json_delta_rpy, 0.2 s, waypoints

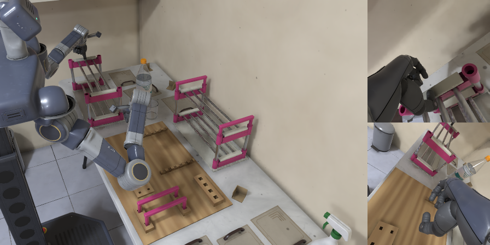R 392 -9 971, 0 0 -100, 6 100 0, 15, tips 17 25 106, 18 68 108, 6 43 74, -10 40 66, -22 39 59. L 409 753 947, 1 0 -100, -6 -100 0, 16, tips 16 -25 106, 17 -69 108, 6 -44 74, -10 -40 65, -21 -39 59. Base. Camera -9 -1087 1868, 43 67 -61, 87 -50 6

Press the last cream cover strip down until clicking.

{"right": {"position": {"x": -0.2, "y": -0.7, "z": -0.1}, "thumb": {"thumb_x": 0.0, "thumb_y": -0.4, "thumb_z": 0.1}, "index": {"index_x": 0.0, "index_y": -0.2, "index_z": 0.0}, "middle": {"middle_x": 0.0, "middle_y": 0.0, "middle_z": 0.1}, "ring": {"ring_x": 0.0, "ring_y": 0.1, "ring_z": -0.7}, "little": {"little_x": 0.1, "little_y": 0.0, "little_z": 0.0}}, "left": {"position": {"x": -1.1, "y": -6.1, "z": -23.0}, "rotation": {"roll": -0.1, "pitch": 0.2, "yaw": 0.1}, "thumb": {"thumb_x": 0.3, "thumb_y": 0.5, "thumb_z": 1.0}, "index": {"index_x": -0.1, "index_y": -0.1, "index_z": 0.0}, "middle": {"middle_x": 0.0, "middle_y": 0.0, "middle_z": 0.1}, "ring": {"ring_x": 0.0, "ring_y": 0.2, "ring_z": 1.0}, "little": {"little_x": 0.4, "little_y": 0.3, "little_z": -0.7}}}
